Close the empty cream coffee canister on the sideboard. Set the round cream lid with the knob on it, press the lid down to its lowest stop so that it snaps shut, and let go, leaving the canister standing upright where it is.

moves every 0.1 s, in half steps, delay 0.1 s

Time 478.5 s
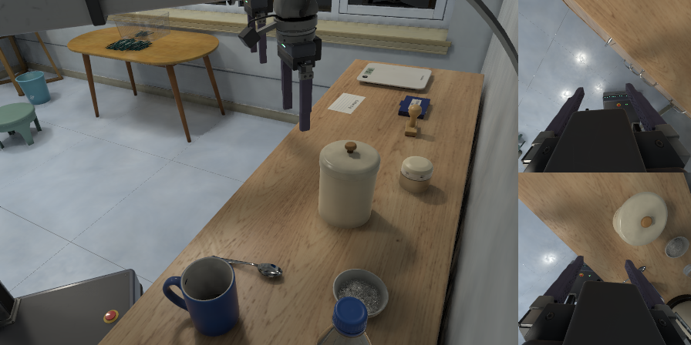C537 R514584406500600500527500404080e489521399 L496584492500600500527500404080e472521485

hold
hold
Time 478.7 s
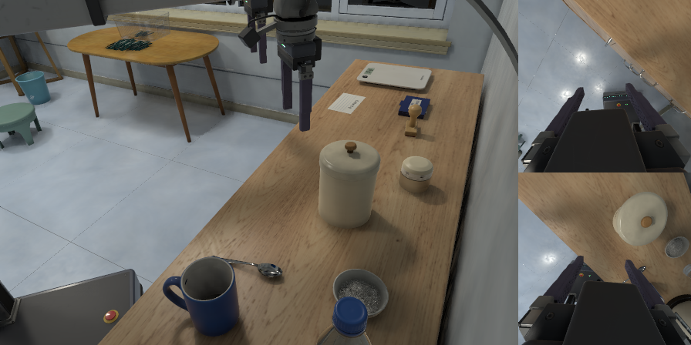C537 R514584406500600500527500404080e489521399 L496584492500600500527500404080e472521485

done
